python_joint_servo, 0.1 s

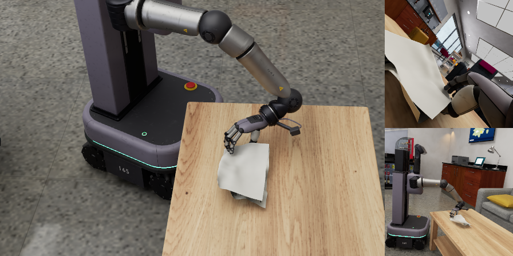R joints 98 -5 6 57 -50 -98 161, 484 -250 452, -19 -49 -85, -58 -65 50, 30, tips 14 18 104, 17 60 106, 4 61 105, -11 60 102. Torso joints 365. Camera 1109 -1379 1699, -42 61 -67, 85 53 -5
arm.servo_j([1.718, -0.081, 0.104, 0.990, -0.874, -1.715, 2.804])
arm.gripper.move(0.030)
arm.move_thumb(0.014, 0.018, 0.104)
arm.move_index(0.017, 0.060, 0.106)
arm.move_middle(0.004, 0.061, 0.105)
arm.move_ring(-0.011, 0.060, 0.102)
torso.move(0.365)

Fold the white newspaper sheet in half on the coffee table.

arm.servo_j([1.732, -0.076, 0.109, 1.019, -0.875, -1.686, 2.812])
arm.gripper.move(0.037)
arm.move_thumb(0.011, 0.011, 0.104)
arm.move_middle(0.004, 0.062, 0.105)
arm.move_ring(-0.011, 0.061, 0.102)
